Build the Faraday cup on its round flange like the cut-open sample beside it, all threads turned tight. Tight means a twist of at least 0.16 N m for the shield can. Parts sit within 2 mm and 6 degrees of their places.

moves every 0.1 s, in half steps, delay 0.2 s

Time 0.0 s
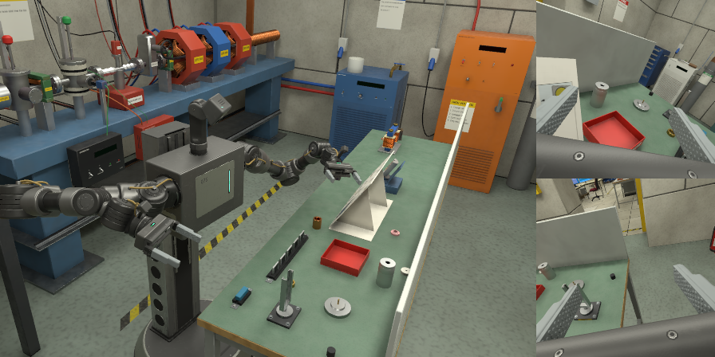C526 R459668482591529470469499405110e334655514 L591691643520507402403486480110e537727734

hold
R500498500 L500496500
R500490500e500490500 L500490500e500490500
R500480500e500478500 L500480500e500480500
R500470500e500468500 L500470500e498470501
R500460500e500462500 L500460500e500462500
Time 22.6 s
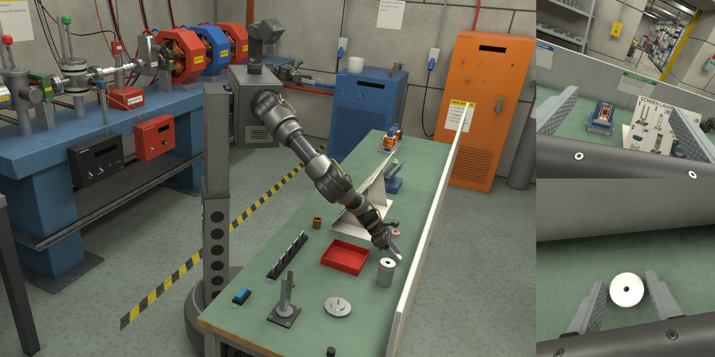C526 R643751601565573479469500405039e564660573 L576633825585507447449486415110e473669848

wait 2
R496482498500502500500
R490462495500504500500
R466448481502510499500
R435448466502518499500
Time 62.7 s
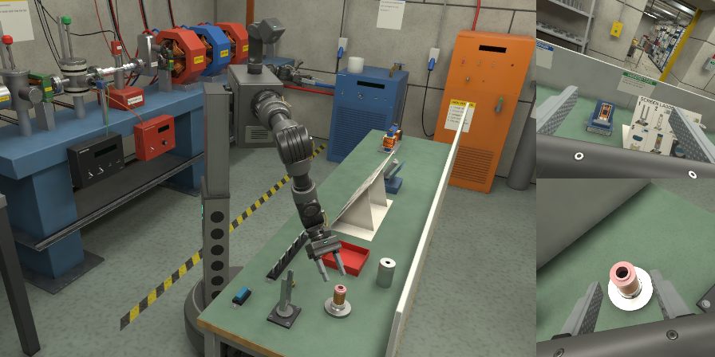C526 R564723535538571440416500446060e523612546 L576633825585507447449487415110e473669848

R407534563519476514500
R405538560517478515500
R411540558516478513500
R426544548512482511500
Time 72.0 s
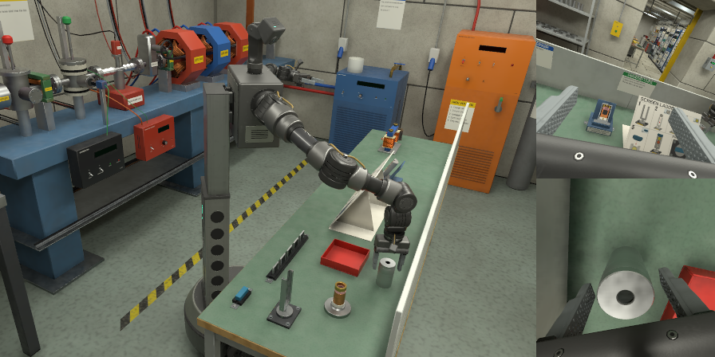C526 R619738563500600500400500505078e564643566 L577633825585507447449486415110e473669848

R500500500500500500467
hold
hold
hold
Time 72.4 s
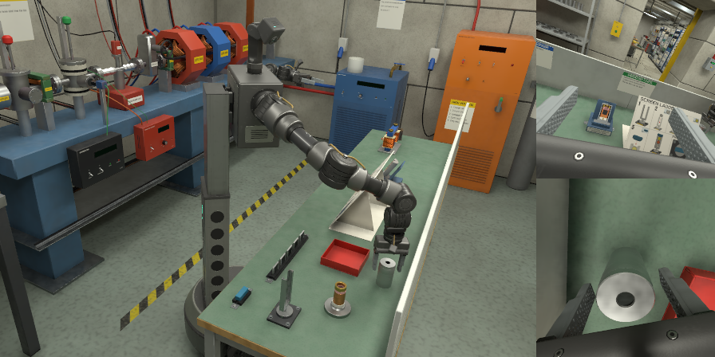C526 R619738563500600500400500505068e564643566 L576633825585507447449486415110e473669848

hold
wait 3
R496480498500498500500
R491460494498494501500
R474446481500482500500
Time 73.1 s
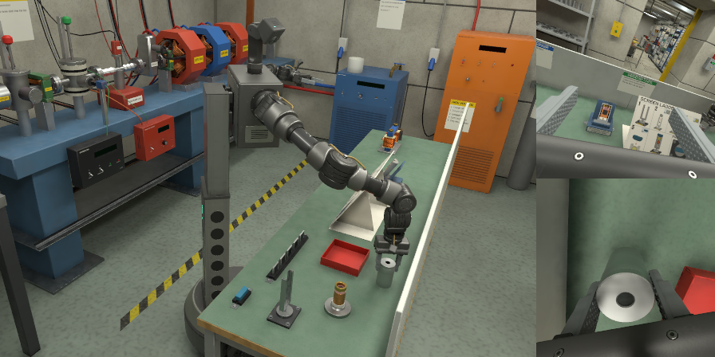C526 R619738563500600500400500505055e564643565 L576633825585507447449486415110e473669848

R455442467500470500500
R440444456500464500500
R436450453500462500500
R433456453500462500500
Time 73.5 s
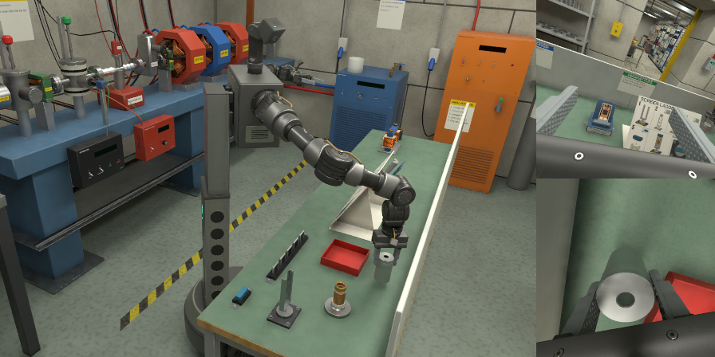C526 R613727558500600500401500489055e555634558 L577633825585507447448486415110e473669848

R433458453500462500500
R435460452500462500500
R435462452501462502500
R432464451501462502500
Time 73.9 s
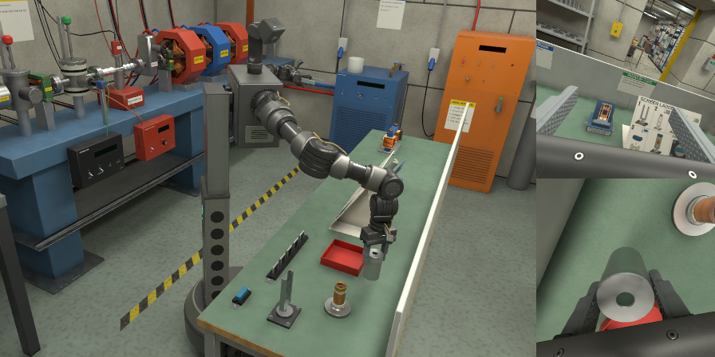C526 R598718548501600499408500461055e540624550 L576633825585507447448487415110e473669848

R432464451500462500500
R431466449500460500500
R432470451500462500500
R436480453498470501500e451470494
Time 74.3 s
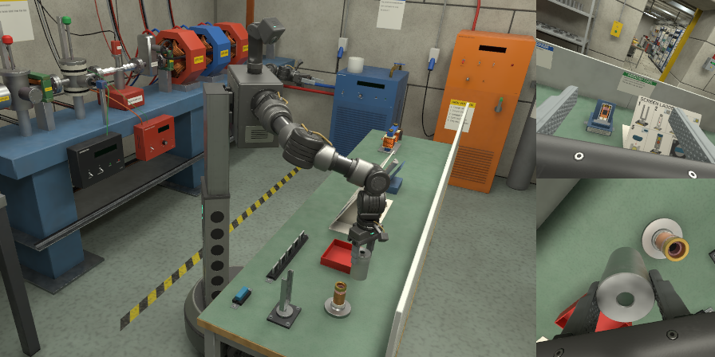C526 R584710537500600500423500437055e528615547 L576633825585507447448487415110e473669848

R445494460498476501500
R468512476500486500500
R486522490500494500500
R499518498
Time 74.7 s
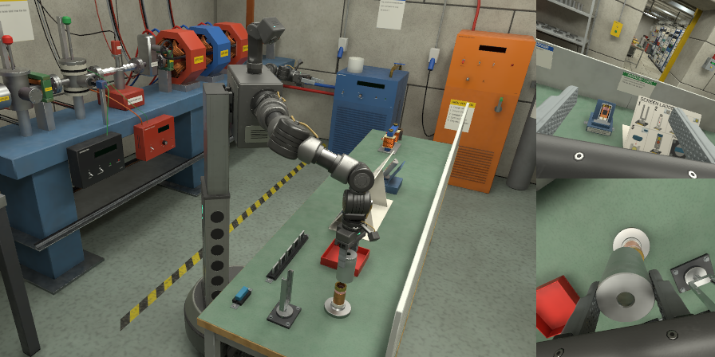C526 R572707528500600499438500422055e520610546 L576632825585507447448487415110e473669848

hold
hold
hold
hold
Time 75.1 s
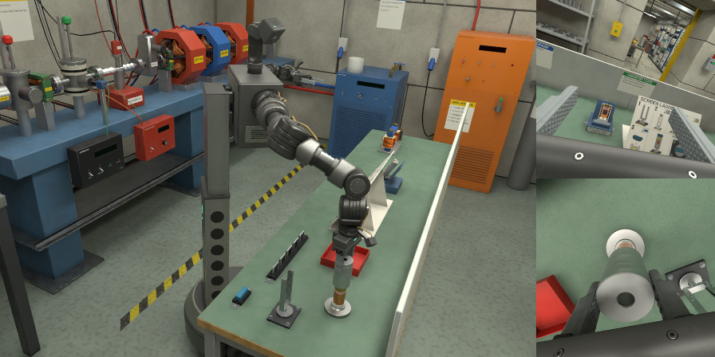C526 R571711527500600500439500421055e521611546 L577633825585507447449486415110e473669848

hold
R503506501
R503516501
R502528499
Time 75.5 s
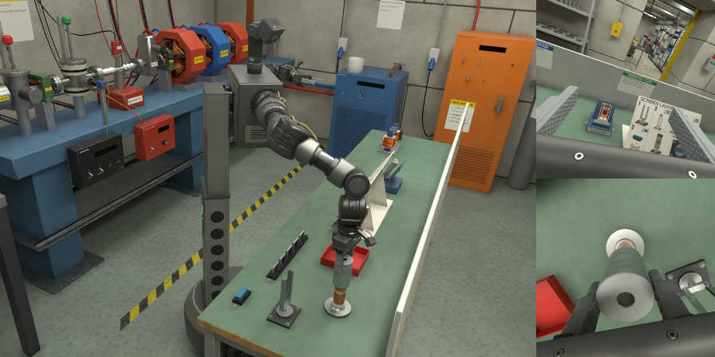C526 R571711527500600500439500421055e521611546 L576633825585507447449487415110e473669848

R500538500
R500546500
R500550500
R500550500
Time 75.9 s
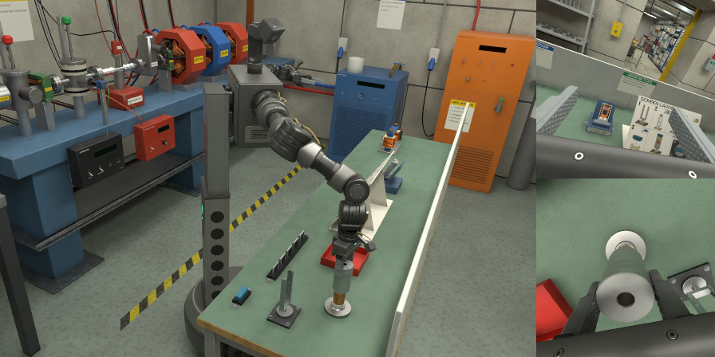C526 R572718527500600500439500421055e524614546 L576633825585507447449487415110e473669848

R498550501
R498542501
R500534500
R500522500
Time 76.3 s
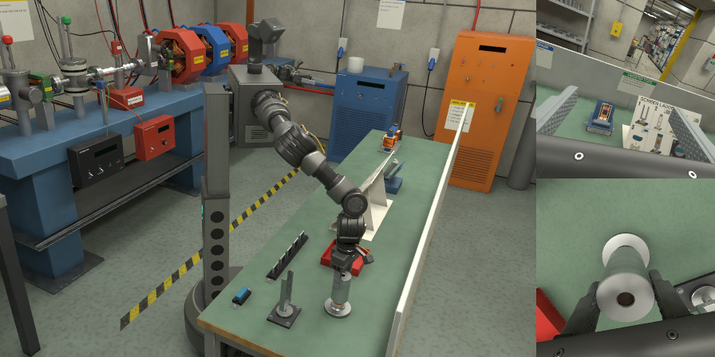C526 R571729527500600500439500421055e529619547 L576633825585507447449487415110e473669848

R498514501
R498506501
hold
hold
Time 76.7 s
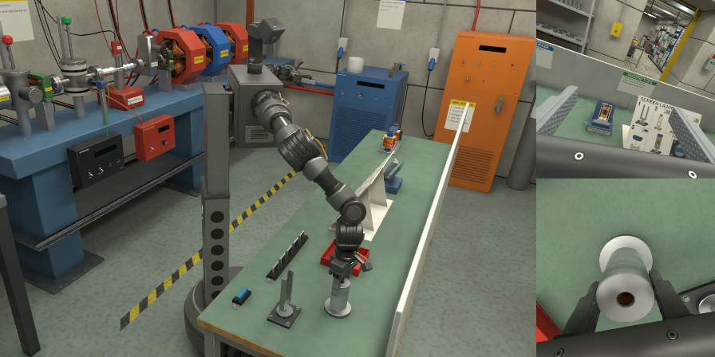C526 R571733527501600500439500421055e530620547 L576633825585507447449487415110e473669848

hold
R500500500500522500500
R500502500500560500500
R500504500500590500500
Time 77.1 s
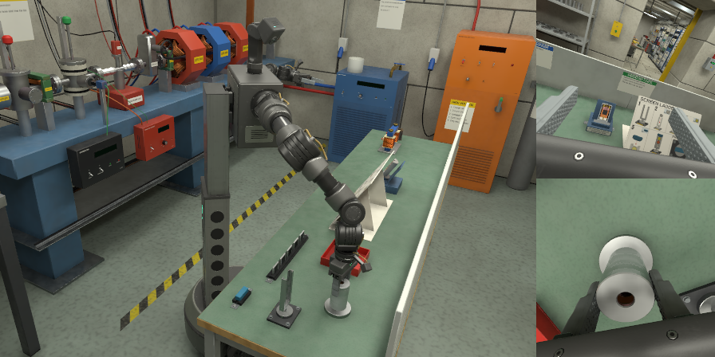C526 R571733527501600500434501425055e530620547 L576633825585507447449487415110e473669848

R501504502501600502500
R501504502501600502500
R500504500500600500500
R500504500500600500500
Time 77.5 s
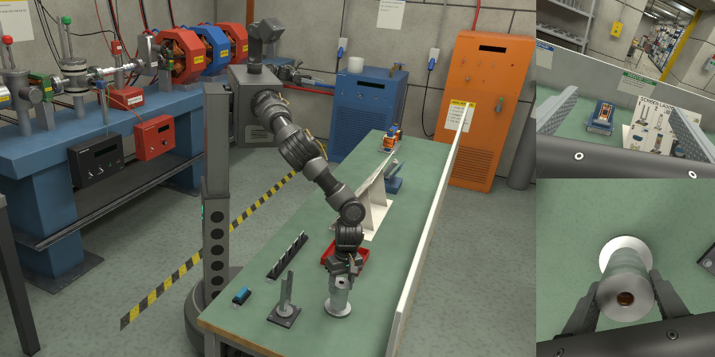C526 R571733527501600499401500484055e531621547 L576633825585507447449486415110e473669848

R500504500502602499500
R498504501502600499500
R498504501502600499500
R499504503502600499500
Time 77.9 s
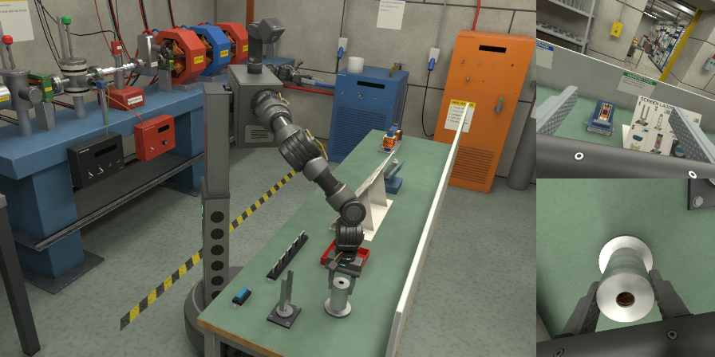C526 R572733527500600499416501555055e531621547 L576633825585507447449486415110e473669848

R499506503502602499500
R499506503502602499500
R499504503501592497500
R499504503501566497500
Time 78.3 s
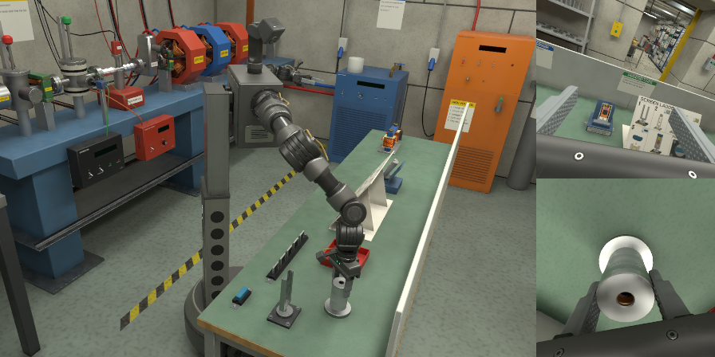C526 R572733527500600499484501599055e531621548 L576633825585507447449486415110e473669848

R499504503502544499500
R499504503500534500500
R499506503500532500500
R499504503500534500500
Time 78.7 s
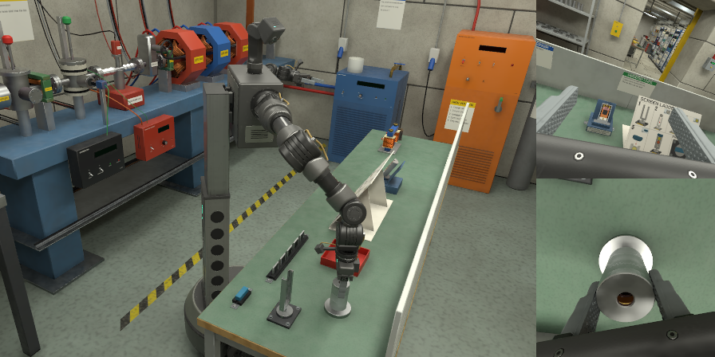C526 R572734527500600500514500599055e531621548 L576633825585507447449486415110e473669848

R499504503500534500500
R499504503499534498500
R499506503499532498500
R499504503500532500500
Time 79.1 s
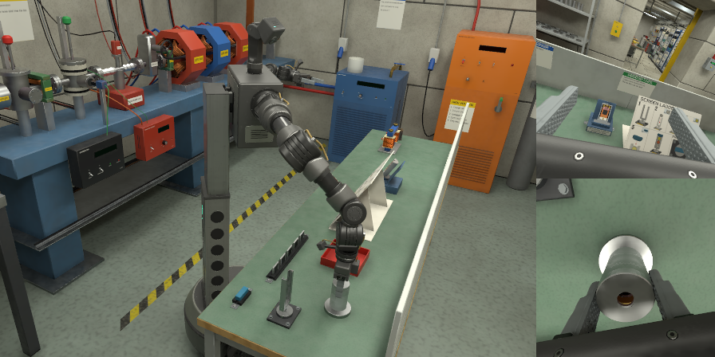C526 R572734527500600500539500592055e531621548 L576633825585507447449486415110e473669848

R499504503500534500500
R499506503500534500500
R499506503500534500500
R499504503500542500500
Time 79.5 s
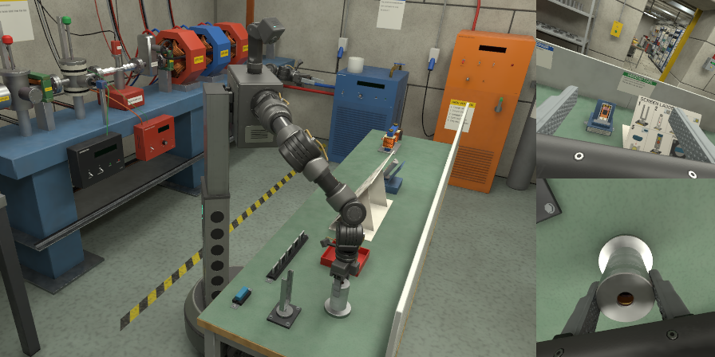C526 R572734527500600500560500580055e531621548 L576633825585507447449486415110e473669848

R499504503500568500500
R499504503499582498500
R499504503499554498500
hold
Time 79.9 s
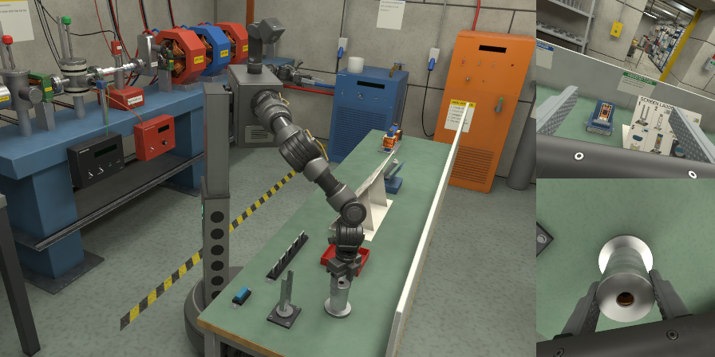C526 R571734527500600500591500541055e531621548 L576633825585507447449486415110e473669848

R499504503500502500500
hold
hold
R500500500500500500513
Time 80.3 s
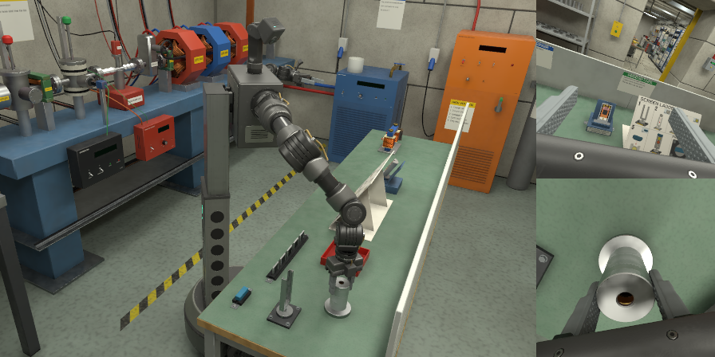C526 R571734527500600500593500538055e531621548 L576633825585507447449486415110e473669848

R499500503500492500500
R499500503500454500500
R501498502500414500500
R500498500500394500500
R500500500500392500500
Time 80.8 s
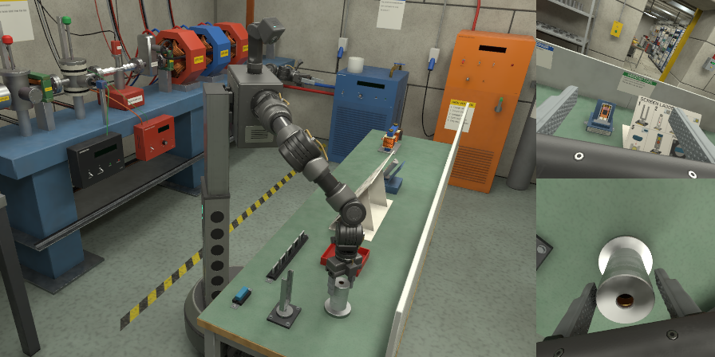C526 R572733527500600500576500565068e531621548 L576633825585507447449486415110e473669848

R500500500500394500500
R499500498500392500500
R500500500500390500500
R500500500500392500500
